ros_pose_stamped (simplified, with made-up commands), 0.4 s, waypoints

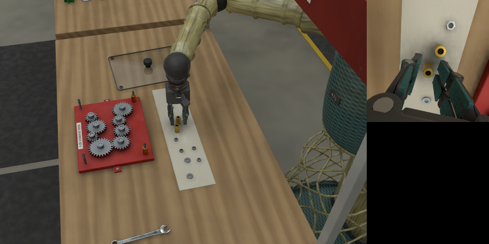R 680 -180 36, -1 1 -100, 99 -14 -1, 33. Base. Camera 904 879 1090, -16 -69 -71, -98 22 0
pose: {position: {x: 0.6798, y: -0.1797, z: 0.0361}, orientation: {x: -0.754, y: -0.657, z: 0.002, w: 0.006}}
gripper: {position: 0.0325}
base: {forward: 0.0000, left: 0.0000, turn_left: 0.000}

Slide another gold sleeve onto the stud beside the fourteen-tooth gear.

pose: {position: {x: 0.6802, y: -0.1791, z: 0.0369}, orientation: {x: -0.753, y: -0.658, z: 0.002, w: 0.005}}
gripper: {position: 0.0095}
